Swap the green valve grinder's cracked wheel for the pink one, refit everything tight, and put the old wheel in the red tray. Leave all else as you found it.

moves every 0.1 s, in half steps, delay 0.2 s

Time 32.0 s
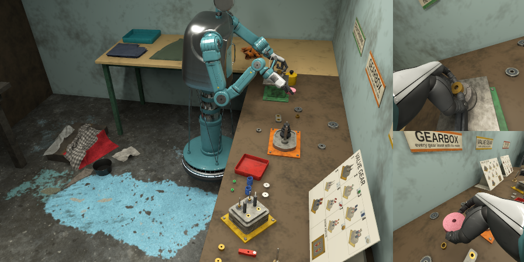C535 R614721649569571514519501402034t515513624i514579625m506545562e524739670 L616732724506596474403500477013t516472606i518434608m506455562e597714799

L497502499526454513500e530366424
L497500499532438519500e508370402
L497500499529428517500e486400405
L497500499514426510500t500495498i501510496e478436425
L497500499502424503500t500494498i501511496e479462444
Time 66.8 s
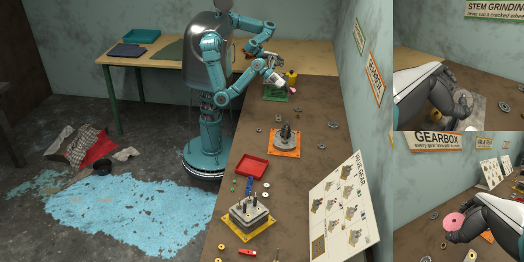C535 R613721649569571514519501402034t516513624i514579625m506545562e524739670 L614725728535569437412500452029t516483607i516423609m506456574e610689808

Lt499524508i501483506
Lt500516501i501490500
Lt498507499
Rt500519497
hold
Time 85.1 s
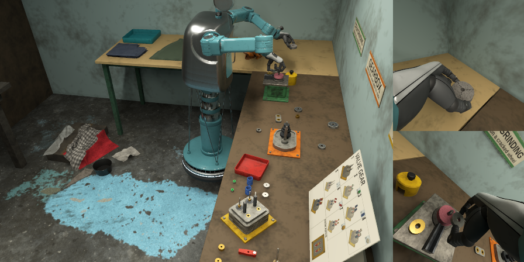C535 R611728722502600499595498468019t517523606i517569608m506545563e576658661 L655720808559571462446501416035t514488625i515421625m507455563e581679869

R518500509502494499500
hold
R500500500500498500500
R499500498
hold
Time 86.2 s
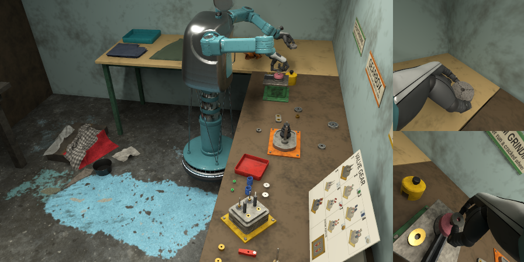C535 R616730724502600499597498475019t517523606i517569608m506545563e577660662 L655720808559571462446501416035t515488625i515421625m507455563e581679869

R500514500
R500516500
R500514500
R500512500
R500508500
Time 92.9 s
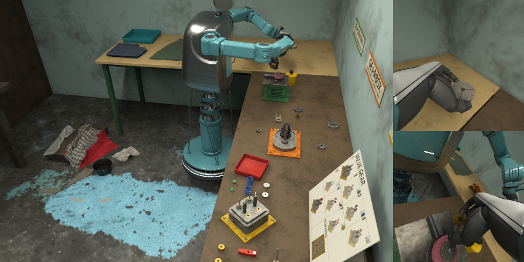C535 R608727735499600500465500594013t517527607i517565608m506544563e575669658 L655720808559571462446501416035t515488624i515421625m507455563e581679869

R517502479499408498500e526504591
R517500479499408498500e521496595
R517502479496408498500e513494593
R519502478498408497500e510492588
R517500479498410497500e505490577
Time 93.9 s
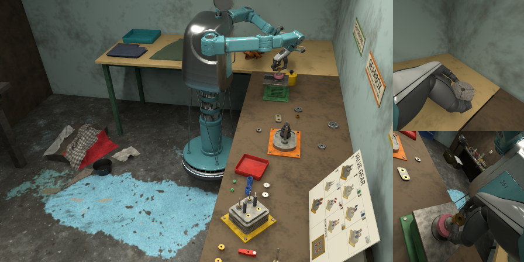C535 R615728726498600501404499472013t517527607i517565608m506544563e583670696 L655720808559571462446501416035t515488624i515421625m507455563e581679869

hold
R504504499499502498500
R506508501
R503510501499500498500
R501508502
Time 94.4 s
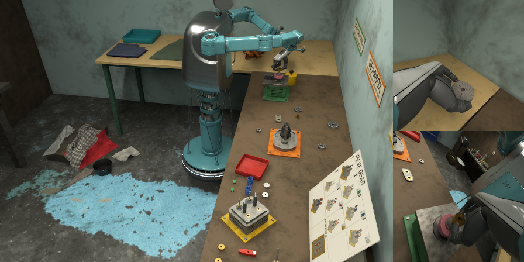C535 R616728725500600500404500471013t517527607i517565608m506544563e583670696 L655720808559571462446501416035t515488624i515421625m507455563e581679869

R500506500 Lt500480497
R500506500t499508496m500501500
hold
hold
hold
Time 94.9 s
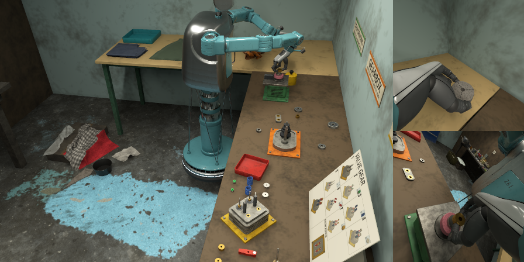C535 R616730725500600499404500470013t517527606i517565608m506545563e583671697 L655720808559571462446501416035t515488624i515421625m507455563e581679869

R500506500500508500500
R500510500500518500500
R500510500502532499500
R500510500502546499500
R502510499502576499500
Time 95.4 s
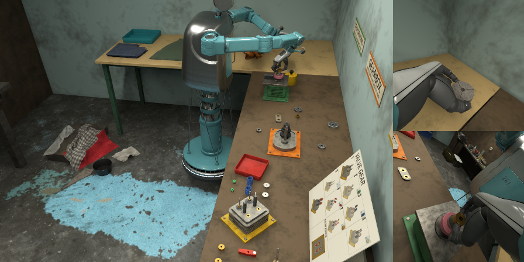C535 R616730725501600499402500479013t516527606i518565607m506545563e583671697 L655720808559571462446501416035t514488624i515421625m507455563e581679869

R502510499502604499500
R503504498502620499500
R505500497503624501500e476510373
R505500497503624501500
R502500496502624499500e454494376
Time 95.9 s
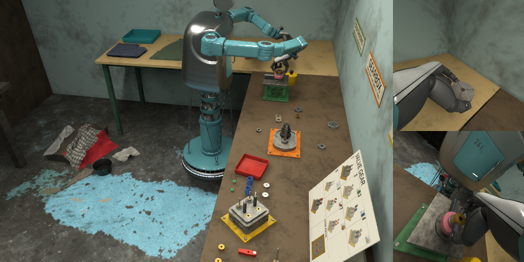C535 R616731725501600499417502556013t516528606i517566608m506545563e582675679 L655720808559571462446501416035t514488624i515421625m507455563e581679869

R502502496502622499500
R502500496503616501500e450468410
R502500496504600499500e462448438 Lt502481498
R501500497504582499500
R501500497502572499500
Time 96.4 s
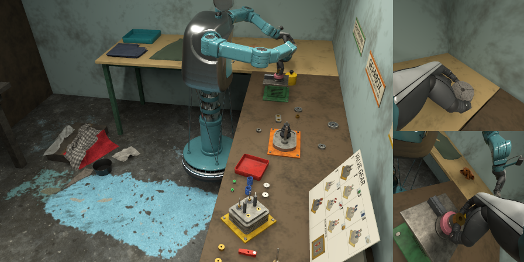C535 R616731725501600498507502600013t516528606i517566608m506545563e571672651 L655720808559571462446501416035t514488624i515421625m507455563e581679869

R501502497500568500500
R499502498502566499500e494480495
R499502498503564501500e495522489
R499500498503566501500
R499502498500578500500
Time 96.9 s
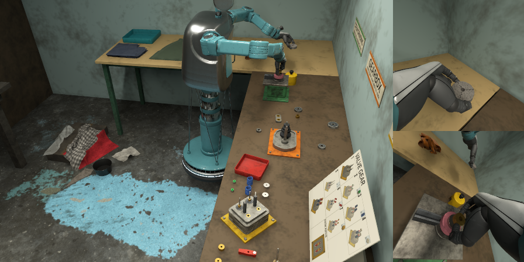C535 R616731725501600499569500573013t516528606i517566608m506545563e567662646 L655720808559571462446501416035t515488625i515421625m507455563e581679869

R499502498500594500500
R499500498502608499500
R499500498502618499500e545524576
R500500500500622500500
R500500500499622498500e543524601
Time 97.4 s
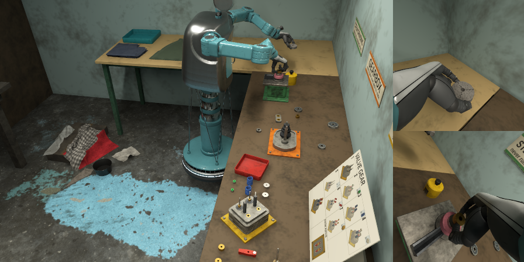C535 R616731724500600500600500507013t516528606i517566608m506545563e571667651 L655720808559571462446501416035t515488625i515421625m507455563e581679869

R498502501499622498500e537508606
R498502501500622500500e531470608
R501500502500622500500
R501500502500622500500e511518582
R500500500500600500500e505516560
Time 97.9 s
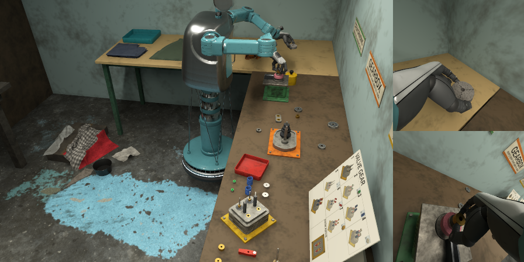C535 R616731725501600500543499410013t515528606i517566608m506545563e583669681 L655720808559571462446501416035t515488625i515421625m507455563e581680869

R500500500500554500500
hold
hold
hold
R502500499501498502500t502505498i502492497
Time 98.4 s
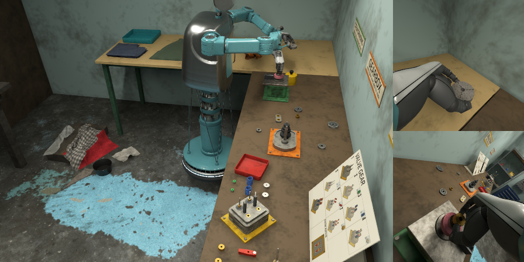C535 R615731725501600499498499400013t515528606i517566608m506545563e583671689 L655720808559571462446501416035t515488625i515421625m507455563e581679869

R502498499501494502500t501502499i501497499
R502498499500488500500t500499500i500501500
R502498499500476500500t499499500
R502500496500442500500t499498500i499501500e497494463
R501500497500408500500t499498500i499502500
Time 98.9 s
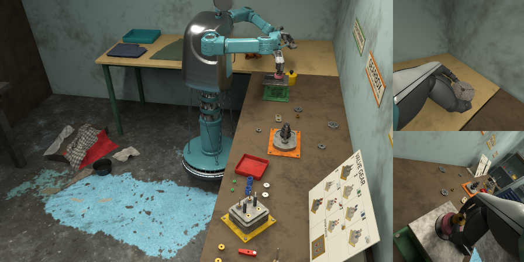C535 R616731725501600499505499400015t516527607i517567609m506545563e583671688 L655720808559571462446501416035t515488625i515421625m507455563e581679869

R501500497500390500500t499495500i500504499
R501500497498386501500
R500500500498386501500t499497499i500502500
R500500500501388502500t501500499m500499504e468472408
R500500500501388502500t501501500m500498507
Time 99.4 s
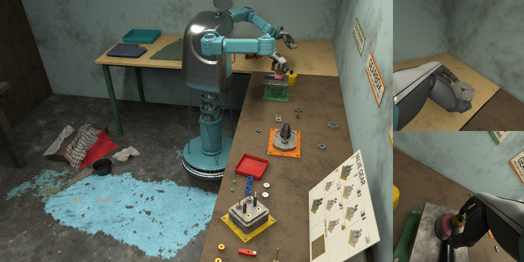C535 R616731724501600499579499438022t515521607i517571608m506545563e581666674 L655720808559571462446501416035t515488625i515421625m507455563e581679869

R500498500500388500500t502501500m500498507e456480411
R500500500500388500500i500500499m500500506
R500500500499390503500m500500504e463474446
R503500501501406502500m500500503
R506498501503426501500m500500502
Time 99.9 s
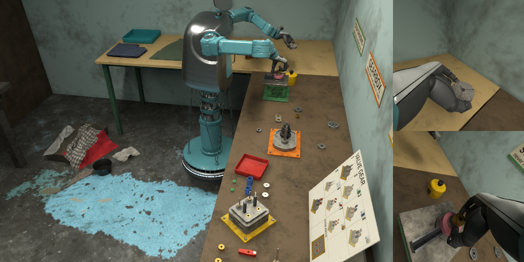C535 R616731725501600499594500534021t516522606i517571608m506543572e571661652 L655720808559571462446501416035t515488625i515421625m507455563e581679869

R503500501501436502500
R503498501500438500500
R503498501500440500500e501532494
R501500502500440500500e502570489
R500502500500438500500e504586495
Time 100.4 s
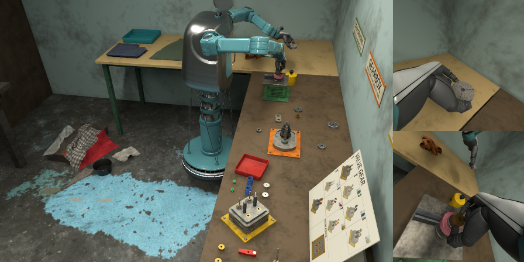C535 R617731725500600499550501587021t517522606i517571607m506544574e568658648 L655720808559571462446501416035t515488625i515421625m507455563e581679869

R500502500500422500500e514592517
R498500501500402500500
R497500502500390500500
R499500503499386498500
R499500503497386499500
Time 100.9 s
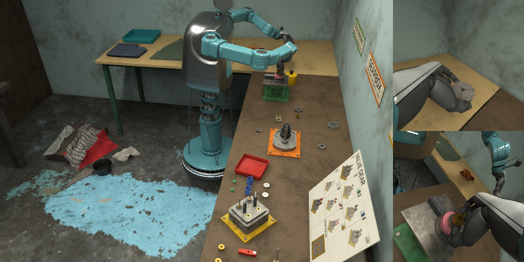C535 R616731725500600500487500599021t517522606i517571607m506544574e571675651 L655720808559571462446501416035t515488625i515421625m507455563e581680869

R498500501497386499500e544492620
R498500501497386499500
R499500498497386499500
R499500498496386498500
R501500497496388498500e504478587
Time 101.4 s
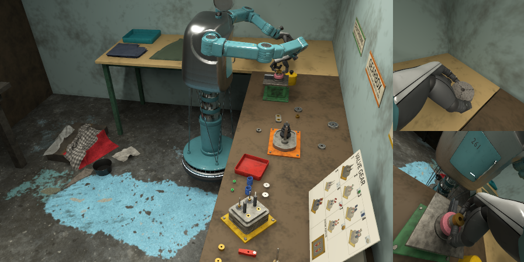C535 R616731726500600501405499531021t517522606i517571607m506544574e582677684 L655720808559571462446501416035t515488625i515421625m507455563e581679869

R502498499496418498500
R502498499496462498500
hold
hold
hold
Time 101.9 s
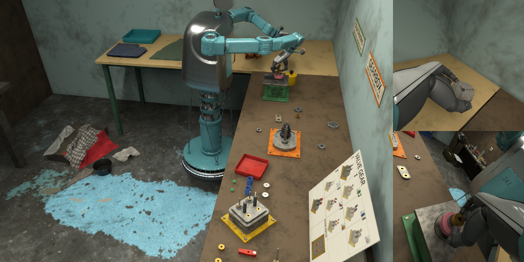C535 R616731725500600500403500475021t517522606i517571607m506544574e583674696 L655720808559571462446501416035t515488625i515421625m507455563e581679869

Rt500504500i500497500 Lt502480497
R500500500500504500500t500505500i500495500
R500500500500506500500
R500500500500506500500t501503500i501495500
R500500500500510500500t500499500i500499500
R500500500500522500500t500502499i500496499m500500498
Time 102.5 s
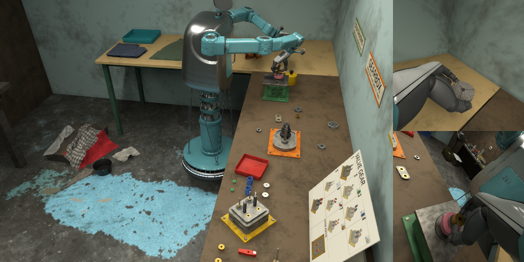C535 R616731725500600500403500477015t517525606i517568607m506544574e583674696 L655720808559571462446501416035t515488625i515421625m507455563e581679869

R502502499500556500500t500506498i501494497m500500497
R502502499502590499500t501507498i501493497m500500497e498506431
R502500499502608499500t501508498i501491497m500500497
R502500499500612500500m500500497
R502500499500614500500t501508497m500500497e470510380
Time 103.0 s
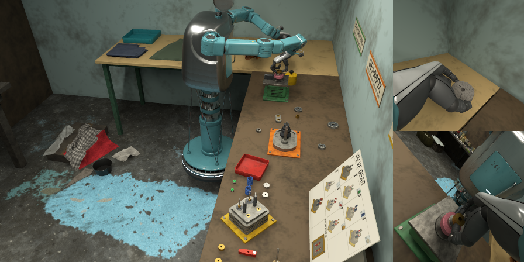C535 R616731725501600500401501516013t517526606i517566607m506544571e583675688 L655720808559571462446501416035t515488625i515421625m507455563e581679869

R502502499502614499500m500500497
R501502497502614499500m500500497e456496387
R501502497503612501500
R501502497503606501500m500500497e457474420
R501502497502600499500e464452440
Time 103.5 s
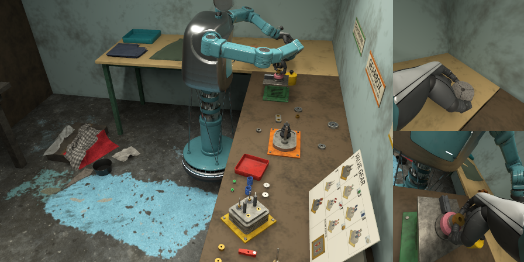C535 R616731725501600499461502592013t517527606i517566608m506544567e575676659 L655720808559571462446501416035t515488625i515421625m507455563e581679869

R501502497502588499500
R501502497502576499500m500501498e486440483
R499502498500568500500
R499502498500568500500e499456503
R499502498501570502500
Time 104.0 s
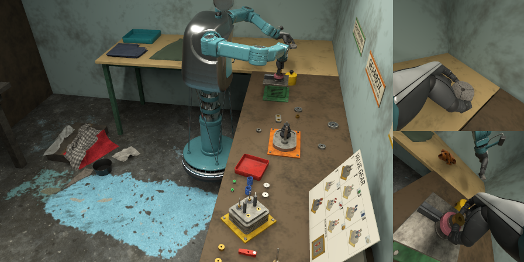C535 R616731725501600499543500590013t517527606i517566608m506544563e568665646 L655720808559571462446501416035t515488625i515421625m507455563e581679869

R499502498501574502500
R499502498502580499500
R500502500502594499500e525520533
R500502500502608499500
R500502500500614500500e546516580
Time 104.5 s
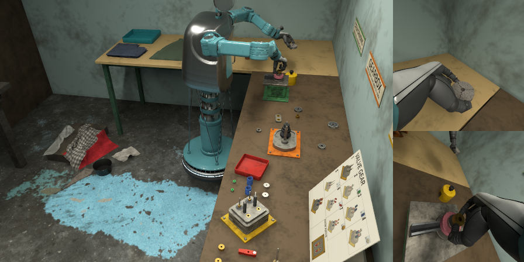C535 R616731725500600499588500547014t517527606i517566608m506545562e569662648 L655720808559571462446501416035t515488625i515421625m507455563e581680869

R500502500500614500500
R500502500500614500500
R500502500500614500500e532526592
R500502500500614500500e525498592
R500502500500616500500
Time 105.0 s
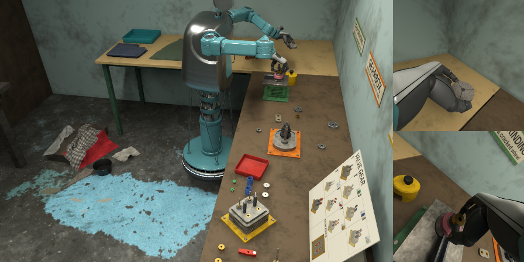C535 R616731725501600500588499452014t516527606i517566608m506545562e579668666 L655720808559571462446501416035t515488625i515421625m507455563e581679869

R500502500498616501500e511524580
R500502500499602503500e505516560
R500500500501560502500
hold
hold
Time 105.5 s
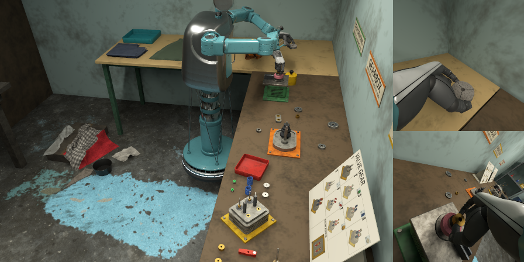C535 R616731725501600499508499400014t516527606i517566608m506545562e583671687 L655720808559571462446501416035t515488625i515421625m507455563e581679869

hold
R500502500499498503500t502507497
R500502500499494503500t501503499i501496498
R501502497501488502500t500499500i500501500
R501502497501476502500
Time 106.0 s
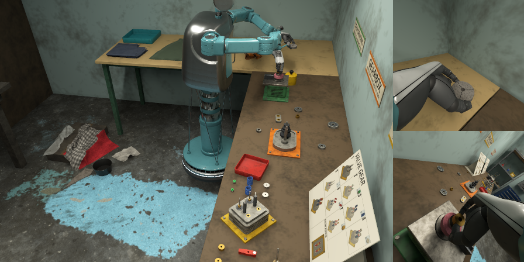C535 R616731725501600499500499400014t516527606i517566608m506545562e583671688 L655720808559571462446501416035t515488625i515421625m507455563e581679869

R501502497499442503500t500498500i500502500e497496463
R499500498499408503500t499498500i499502500
R499500498499390503500t499496500i500504500
R499500498498386501500t499496500i500503500
R500500500500386500500t499497500i500502500e477468417
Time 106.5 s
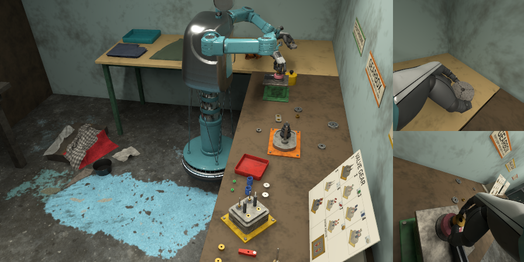C535 R616731725501600500547499412018t516524607i517569608m506545562e583669682 L655720808559571462446501416035t515488625i515421625m507455563e581679869

R500500500501386502500t500501500m500499504
R500500500499388503500t501501500m500498507e461476408
R500500500498388501500m500499509
R500500500500388500500t501501500e456480426
R500500500501390502500m500501505
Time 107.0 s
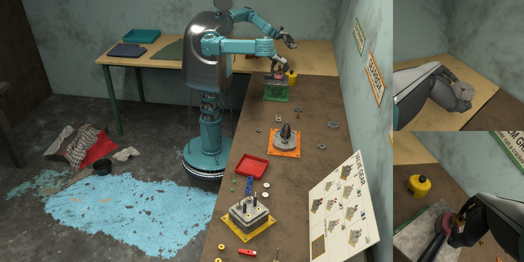C535 R616731725500600499600500495020t516522607i517571608m506543568e576662660 L655720808559571462446501416035t515488625i515421625m507455563e581679869

R503500501501408502500
R503498501501426502500
R503498501501436502500
R504498499501438502500 Lt500480497
R503500501500440500500e501530494
